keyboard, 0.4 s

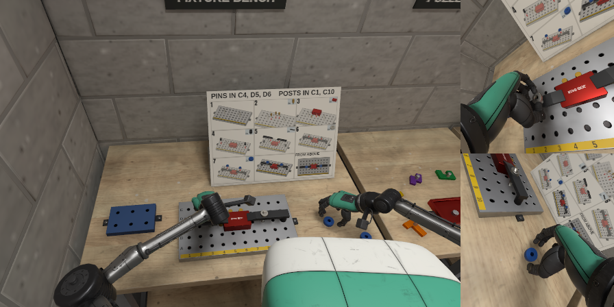R 382 846 535, 0 100 1, -73 -1 68, 48, tips 15 15 124, 24 78 126, 7 79 125, -10 40 66, -21 39 60. L -30 804 507, -1 100 -1, 28 -1 -96, 10, tips 17 -29 106, 18 -64 108, 7 -45 64, -10 -42 57, -22 -41 52. Base. Camera 888, 3 71 70, 100 -4 0

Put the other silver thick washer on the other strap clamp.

R> a1 f4 w1 x1 L> a2 s1 x4 thumb 0 1 1
